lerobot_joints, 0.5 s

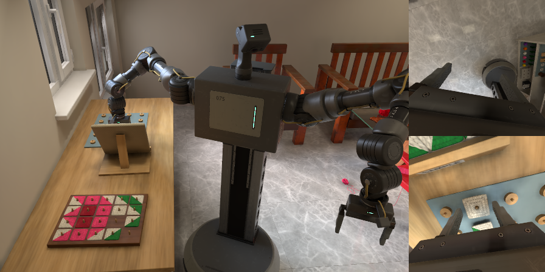R joints 80 135 -115 105 -58 -1 33, -20 -675 39, 0 0 -100, 43 -90 0, 68. L joints -33 130 17 110 -56 23 135, 446 481 229, 0 0 -100, 0 -100 0, 110. Torso joints 715. Base. Camera 1224 287 947, -80 -31 -51, -36 93 1
{"right_j1.pos": 80.4, "right_j2.pos": 134.5, "right_j3.pos": -114.5, "right_j4.pos": 104.7, "right_j5.pos": -58.0, "right_j6.pos": -0.8, "right_j7.pos": 32.8, "right_grip.pos": 62, "left_j1.pos": -33.2, "left_j2.pos": 130.5, "left_j3.pos": 16.6, "left_j4.pos": 110.5, "left_j5.pos": -56.4, "left_j6.pos": 22.9, "left_j7.pos": 135.3, "left_grip.pos": 100, "t1.pos": 715.3, "forward.pos": 0.0, "left.pos": 0.0, "turn_left.pos": 0.0}

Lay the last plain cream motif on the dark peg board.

{"right_j1.pos": 81.4, "right_j2.pos": 134.2, "right_j3.pos": -116.3, "right_j4.pos": 104.3, "right_j5.pos": -56.9, "right_j6.pos": -1.9, "right_j7.pos": 32.5, "right_grip.pos": 34, "left_j1.pos": -33.2, "left_j2.pos": 130.5, "left_j3.pos": 16.6, "left_j4.pos": 110.5, "left_j5.pos": -56.4, "left_j6.pos": 22.9, "left_j7.pos": 135.3, "left_grip.pos": 100, "t1.pos": 715.3, "forward.pos": 0.0, "left.pos": 0.0, "turn_left.pos": 0.0}
